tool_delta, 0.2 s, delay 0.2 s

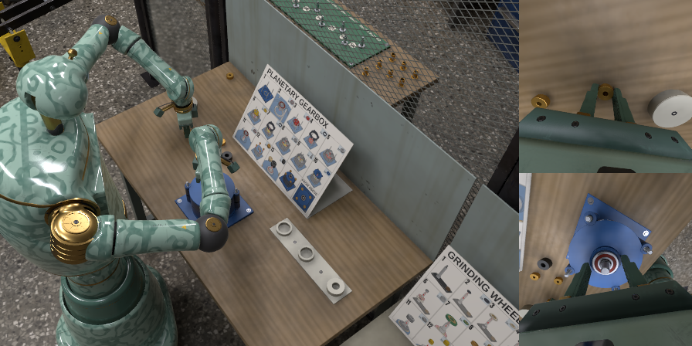R -148 1382 1005, 0 100 1, -24 1 -97, 55. L -257 1489 1313, 0 100 1, -19 -1 98, 27. Base. Camera 1511, 0 80 60, 100 0 0

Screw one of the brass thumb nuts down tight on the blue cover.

R503507470500500500500 L493478472500500490486
